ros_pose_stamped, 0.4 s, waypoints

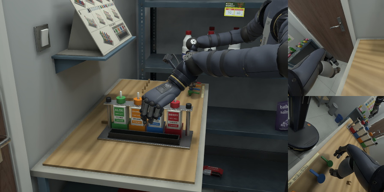R 411 -342 78, 10 -2 -99, -14 99 -3, 46, tips 15 17 124, 23 78 125, 7 77 125, -10 41 66, -22 39 60. L 499 410 203, 24 -5 -97, -69 -71 -14, 0, tips 15 -37 124, 17 -57 126, 6 -44 74, -10 -40 66, -21 -39 60. Base. Camera 329 1263 610, 20 -91 -35, -98 -21 -1
right_pose: {position: {x: 0.4110, y: -0.3424, z: 0.0776}, orientation: {x: -0.072, y: 0.996, z: -0.013, w: 0.051}}
right_gripper: {position: 0.0458}
right_thumb: {thumb_x: 0.0149, thumb_y: 0.0166, thumb_z: 0.1243}
right_index: {index_x: 0.0235, index_y: 0.0777, index_z: 0.1251}
right_middle: {middle_x: 0.0066, middle_y: 0.0771, middle_z: 0.1250}
right_ring: {ring_x: -0.0098, ring_y: 0.0405, ring_z: 0.0657}
right_little: {little_x: -0.0216, little_y: 0.0388, little_z: 0.0599}
left_pose: {position: {x: 0.4992, y: 0.4097, z: 0.2026}, orientation: {x: -0.917, y: 0.378, z: -0.123, w: 0.025}}
left_gripper: {position: 0.0000}
left_thumb: {thumb_x: 0.0148, thumb_y: -0.0370, thumb_z: 0.1240}
left_index: {index_x: 0.0165, index_y: -0.0569, index_z: 0.1257}
left_middle: {middle_x: 0.0064, middle_y: -0.0435, middle_z: 0.0742}
left_ring: {ring_x: -0.0099, ring_y: -0.0399, ring_z: 0.0658}
left_little: {little_x: -0.0214, little_y: -0.0389, little_z: 0.0596}
base: {forward: 0.0000, left: 0.0000, turn_left: 0.000}

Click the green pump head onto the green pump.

right_pose: {position: {x: 0.4104, y: -0.3427, z: 0.0735}, orientation: {x: -0.084, y: 0.995, z: -0.015, w: 0.050}}
right_gripper: {position: 0.0460}
right_thumb: {thumb_x: 0.0150, thumb_y: 0.0163, thumb_z: 0.1243}
right_index: {index_x: 0.0234, index_y: 0.0778, index_z: 0.1251}
right_middle: {middle_x: 0.0066, middle_y: 0.0766, middle_z: 0.1246}
right_ring: {ring_x: -0.0099, ring_y: 0.0405, ring_z: 0.0654}
right_little: {little_x: -0.0214, little_y: 0.0389, little_z: 0.0600}
left_pose: {position: {x: 0.4993, y: 0.4100, z: 0.2024}, orientation: {x: -0.917, y: 0.378, z: -0.123, w: 0.025}}
left_gripper: {position: 0.0002}
left_thumb: {thumb_x: 0.0148, thumb_y: -0.0369, thumb_z: 0.1240}
left_index: {index_x: 0.0165, index_y: -0.0568, index_z: 0.1257}
left_middle: {middle_x: 0.0064, middle_y: -0.0435, middle_z: 0.0743}
left_little: {little_x: -0.0205, little_y: -0.0393, little_z: 0.0594}
